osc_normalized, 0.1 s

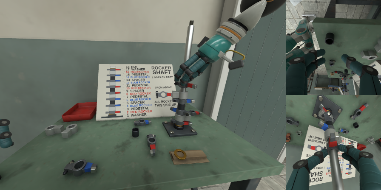R 514 -192 205, 44 41 -80, -57 81 11, 27, tips 0 -21 146, 12 18 145, -12 28 146. L 384 310 74, -1 -53 -85, 100 -1 -1, 38, tips 0 28 145, 12 -27 146, -12 -27 146. Base. Head -6 17. Camera 188 -9 252, 95 -10 -29, -10 -99 0

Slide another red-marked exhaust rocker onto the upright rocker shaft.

[-0.001, 0.000, -0.030, 0.000, 0.000, 0.000, 0.81, 0.000, 0.000, 0.000, 0.000, 0.000, 0.000, 0.000, 0.000, 0.000, -0.019, 0.046, -0.015, 0.000, 0.000, 0.000, 0.40, 0.000, 0.000, 0.000, 0.000, 0.000, 0.000, 0.000, 0.000, 0.000, 0.000, 0.000, 0.000, 0.000, 0.000]
